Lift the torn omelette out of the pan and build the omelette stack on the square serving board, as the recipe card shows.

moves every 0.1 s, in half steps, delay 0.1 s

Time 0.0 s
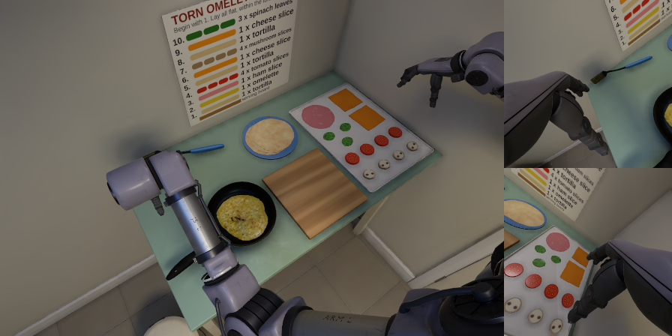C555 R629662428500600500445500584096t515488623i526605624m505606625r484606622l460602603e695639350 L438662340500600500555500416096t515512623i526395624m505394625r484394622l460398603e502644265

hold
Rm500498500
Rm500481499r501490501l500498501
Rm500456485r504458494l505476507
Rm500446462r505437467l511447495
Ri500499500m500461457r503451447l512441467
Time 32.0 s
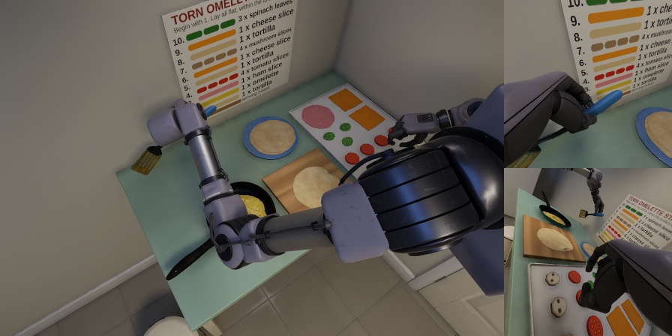C555 R617693401469595504406469512010t516528608i522564609m505543574r489540566l473538559e692655327 L457669409538585537550515414008t515466624i521442625m505442625r488443622l471447609e494648302

L498450475509492464500
L498454475509492464500
L497458477509490464500
L499466477509490464500
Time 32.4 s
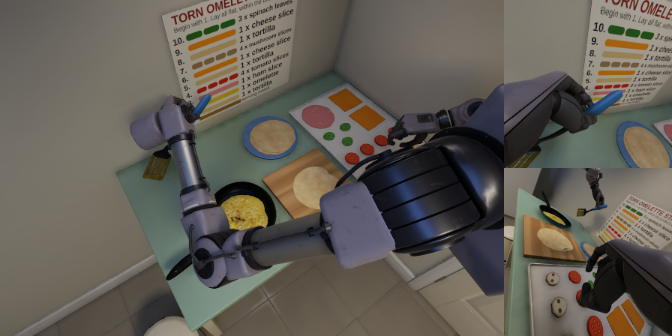C555 R617693401469595504406469512010t516528608i522564609m505543574r489540566l473538559e692655327 L458657403558568545559504419008t515466624i521442625m505442625r488443622l471446609e483640290

L500472474509492464500
L498478475507492466500
L499480477507490466500
L501486476509490464500
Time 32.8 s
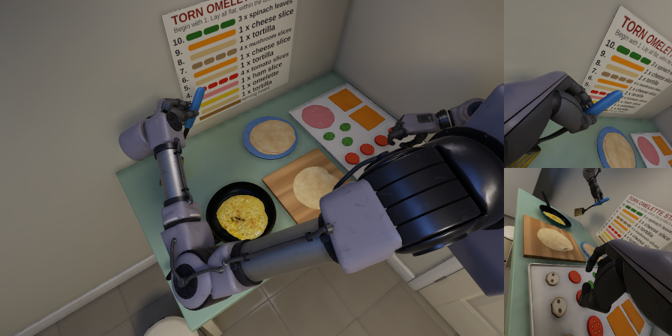C555 R617693401469595504406469512010t516528608i522564609m505543574r489540566l473538559e692655327 L458650399570548553564492424008t515466624i521442625m505442625r488443622l471446609e478633280

L501492476509492464500
L501498476509492464500
L501504476507492465500
L502514475507490466500
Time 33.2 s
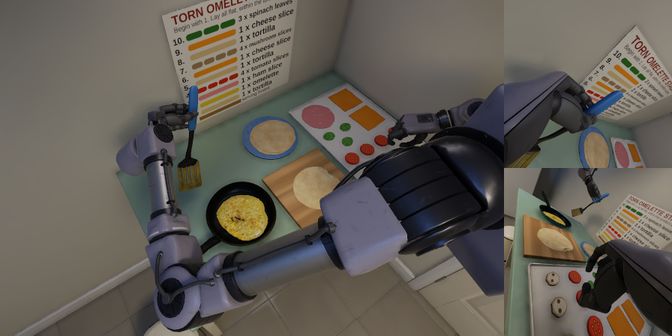C555 R617693401469595504406469512010t516528608i522564609m505543574r489540566l473538559e692655327 L458648394575527560565481427008t515466624i521442625m505442625r488443622l471446609e476628274

L502522475507490466500
L503526477507492465500
L503526477509492464500
L502522480506492469500
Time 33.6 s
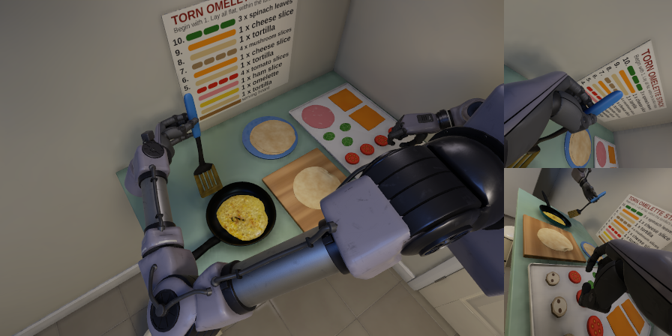C555 R617693401469595504406469512010t516528608i522564609m505543574r489540566l473538559e692655327 L459651390575505566564468430008t515466624i521442625m505442625r488443622l471446609e476626269

L502518484505494476500
L501510491503496486500
hold
hold
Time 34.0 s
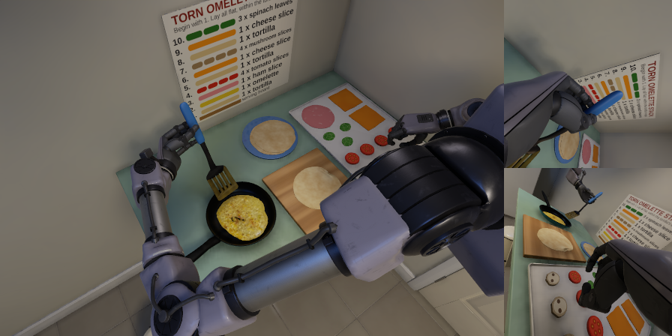C555 R617693401469595504406469512010t516528608i522564609m505543574r489540566l473538559e692655327 L459654386571489569561460431008t515466624i521442625m505442625r488443622l471446609e477627267

hold
L502500499t504474489i499511496r501511495
hold
L500500500r501509496
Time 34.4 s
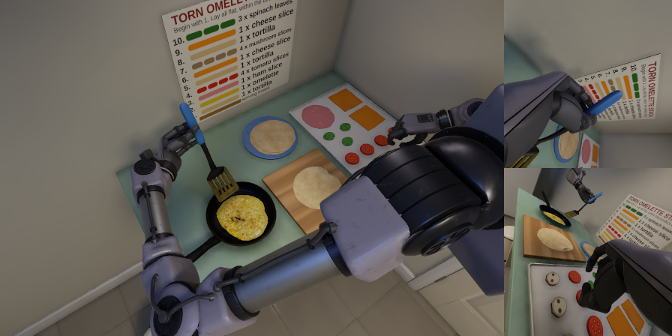C555 R617693401469595504406469512010t516528608i522564609m505543574r489540566l473538559e692655327 L459655386571489569561460431008t516465624i521441625m505443625r489445621l471446609e477627266

Lt501474489i499513495r500505497
hold
Li499510496r500505498
hold
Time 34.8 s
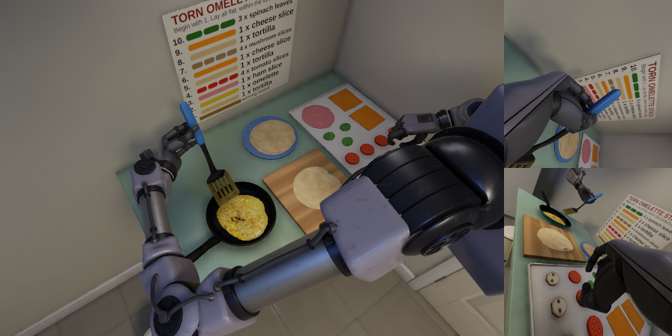C555 R617693401469595504406469512010t516528608i522564609m505543574r489540566l473538559e692655327 L459655386571489569561460431008t517465624i522441625m505443625r489446620l471446609e477627266

hold
hold
L501506497507496506500
L499512494514492512500
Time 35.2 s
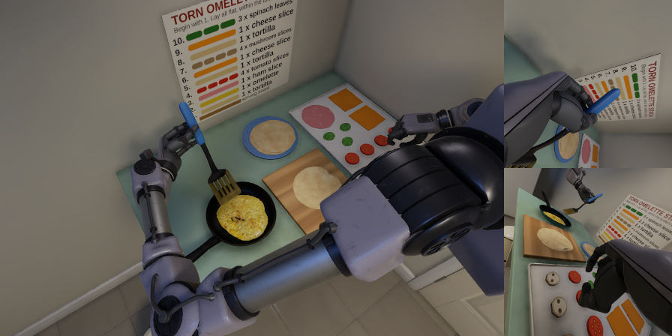C555 R617693401469595504406469512010t516528608i522564609m505543574r489540566l473538559e692655327 L459655386571489570562462431008t517465624i522440625m505443625r489446620l471446609e477627266

L501520491520490517500
L502522488521488519500
L502526490518488516500
L501530493512492512500
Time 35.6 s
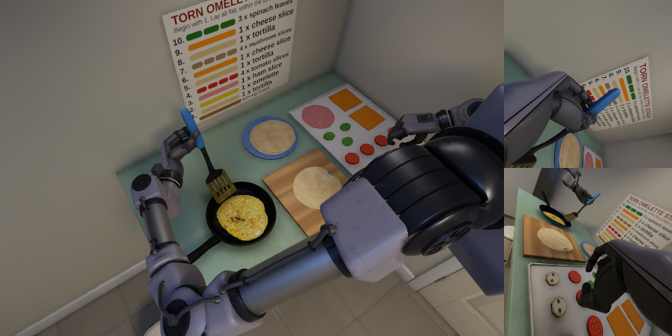C555 R617693401469595504406469512010t516528608i522564609m505543574r489540566l473538559e692655327 L459659384567487573570478432008t517465624i522440625m505443625r489446620l471446609e479630266

L498534501
L496538506499500498500
L489534515492500492500
L483530520486500488500
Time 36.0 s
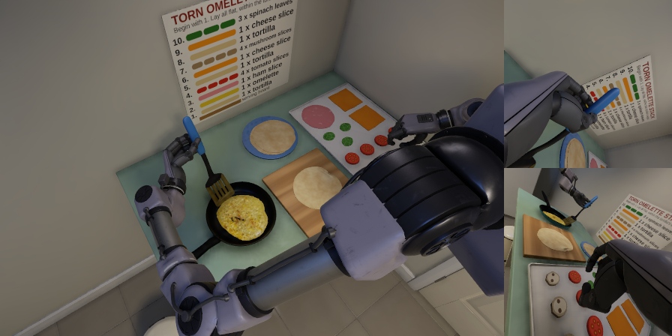C555 R617693401469595504406469512010t516528608i522564609m505543574r489540566l473538559e692655327 L459666385565487575572481433008t517464624i522439625m505443625r489447620l471446609e483636269

L479528522485500485500
L481530521483498486500
L486530519483498486500
L488530514483500486500
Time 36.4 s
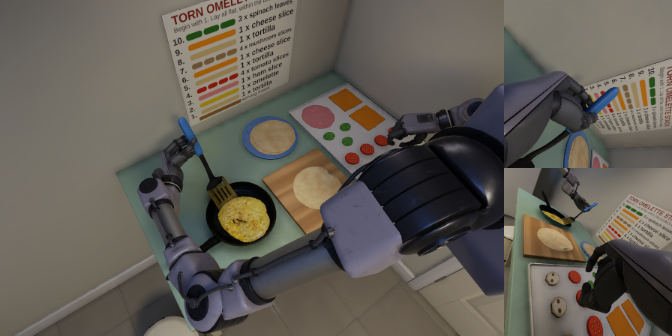C555 R617693401469595504406469512010t516528608i522564609m505543574r489540566l473538559e692655327 L454673390564489576569465437008t518464624i522439626m505443625r489447620l471446609e486641276

L492530512485500485500
L493530509486500487500
L496532506486500487500
L499532503483500486500
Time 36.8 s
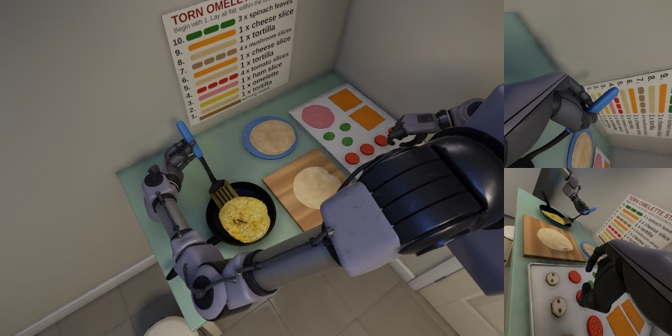C555 R617693401469595504406469512010t516528608i522564609m505543574r489540566l473538559e692655327 L453679392563490577565452441008t518464624i522439626m505443625r489447620l471446609e487643280

L503528501486498487500
L504524498489498489500
L504516498493500494500
hold
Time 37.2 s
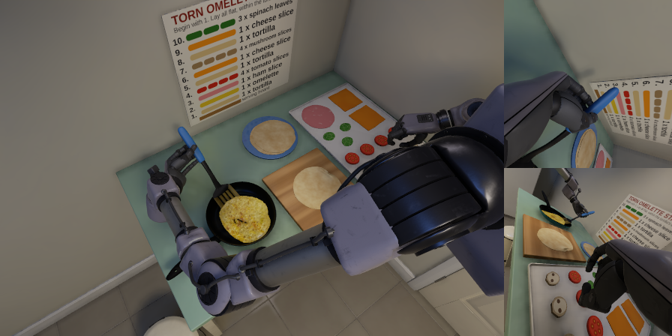C555 R617693401469595504406469512010t516528608i522564609m505543574r489540566l473538559e692655327 L453685392562492578560441447008t518464624i522439626m505443625r489447620l471446609e489645282

hold
hold
L502506499494498496500
L504514498488498492500
L507524497486498488500
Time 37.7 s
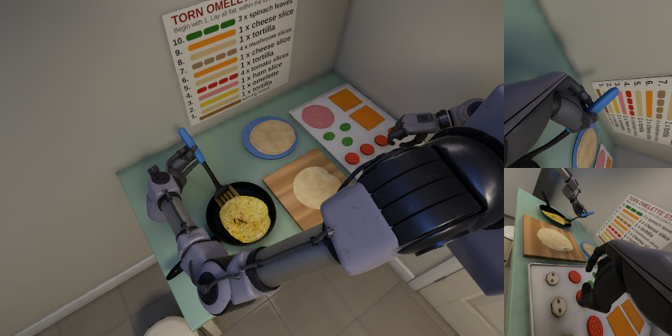C555 R617693401469595504406469512010t516528608i522564609m505543574r489540566l473538559e692655327 L453686392562493579560439448008t518464624i522439626m505443625r489447620l471446609e489645282

L507530497486498487500
L507534495485500485500
L508534492485500485500
L507534491486500487500
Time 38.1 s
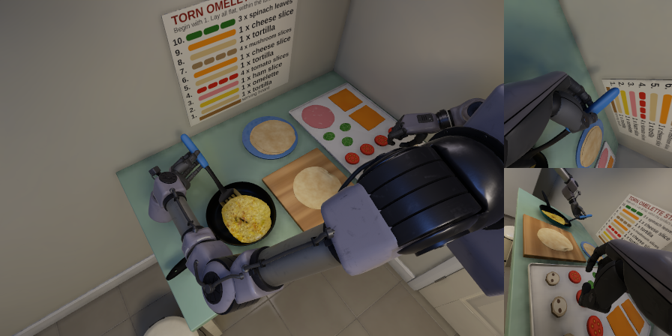C555 R617693401469595504406469512010t516528608i522564609m505543574r489540566l473538559e692655327 L455692391560496580554428455008t518464624i522439625m505443625r489446620l471446609e491646284

L511536489484500487500
L512534488484500487500
L517532484485500485500
L524526475487500486500
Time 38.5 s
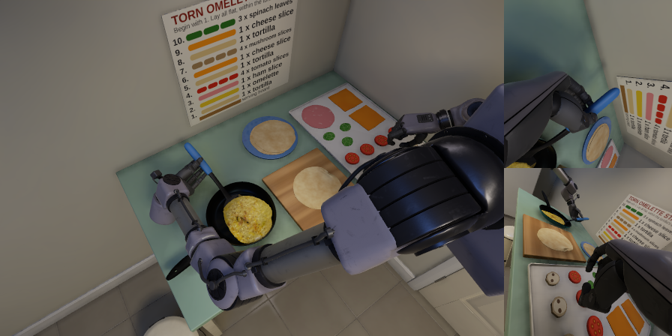C555 R617693401469595504406469512010t516528608i522564609m505543574r489540566l473538559e692655327 L457700389560499580545418465008t517464624i522439625m505442625r489446621l471446609e493648285

L528518469490500491500
L517506480491502495500
L505490496494504496500
L494472507495504498500
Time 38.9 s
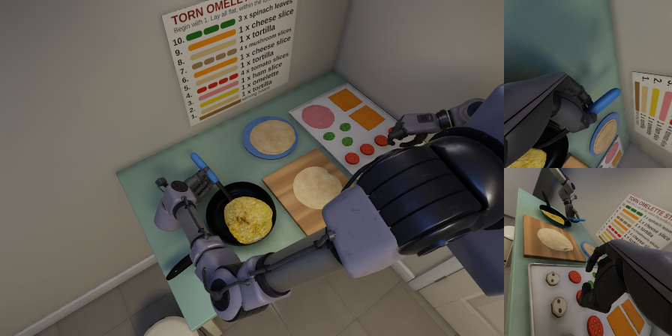C555 R617693401469595504406469512010t516528608i522564609m505543574r489540566l473538559e692655327 L462704384560501580540413471008t517464624i522439625m505442625r489445621l471446609e494649280

L491464508495504498500
L489466509
L489472511500500500500
L493486509
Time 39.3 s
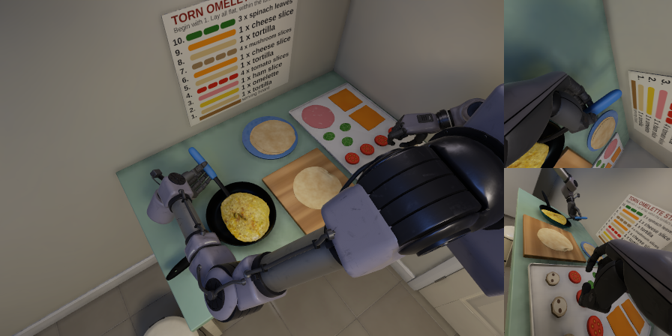C555 R617693401469595504406469512010t516528608i522564609m505543574r489540566l473538559e692655327 L460697385562503578538412472008t516464624i522440625m505442625r488444622l470446609e491647280

L494496507
hold
hold
hold
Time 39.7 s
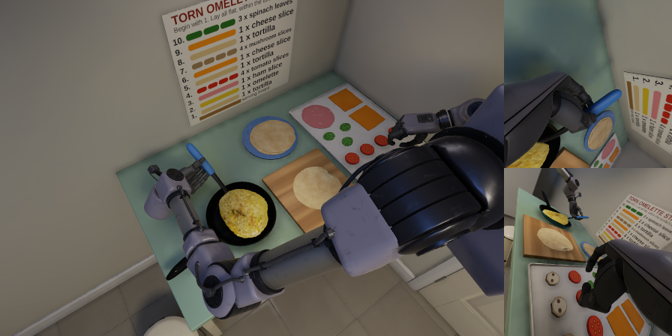C555 R617693401469595504406469512010t516528608i522564609m505543574r489540566l473538559e692655327 L459695387562502578539412472008t516464624i522440625m505441625r488443622l470446609e491646281

L500500500
hold
hold
hold
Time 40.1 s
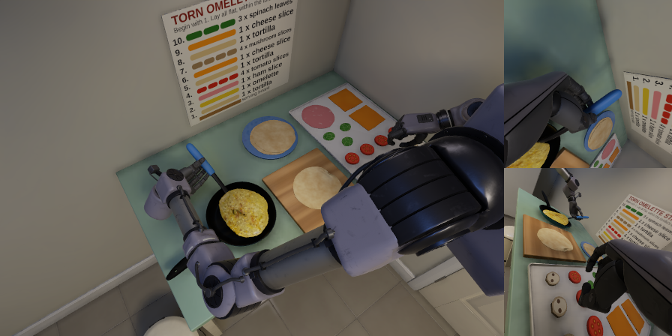C555 R617693401469595504406469512010t516528608i522564609m505543574r489540566l473538559e692655327 L459695387562502579539412472008t516464624i522440625m505441625r488443622l470446609e491646281

hold
hold
hold
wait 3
L500502500503500503500
